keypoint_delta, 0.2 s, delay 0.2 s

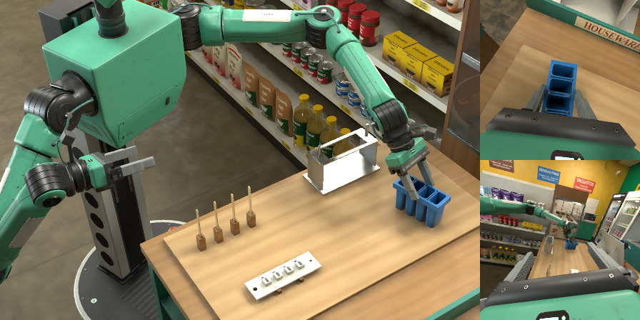R -271 940 1138, 88 7 47, 46 -38 -80, 110. L 401 1210 1287, 40 82 -41, -72 0 -69, 58. Base. Camera 1316, -4 64 76, 100 5 0

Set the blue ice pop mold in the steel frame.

R500500500500500501500499501 L513471511462500496479500457 B500500500
